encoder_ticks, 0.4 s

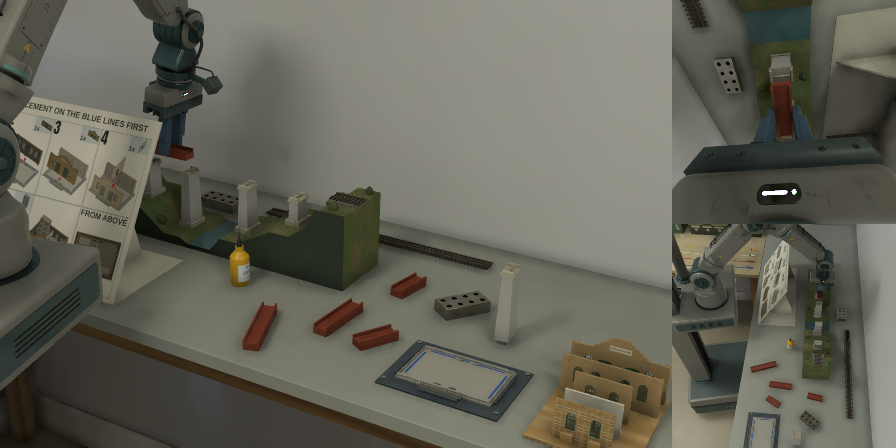R joints 10 35 4 100 7 44 90, 584 -37 159, 3 13 -99, -98 21 0, 23. Torso joints 583. Camera -1038 -855 788, 88 27 -40, 30 -95 2
2167,2448,2097,3189,2131,2553,3075,23,583

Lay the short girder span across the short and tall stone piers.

2167,2451,2096,3190,2131,2549,3074,18,583
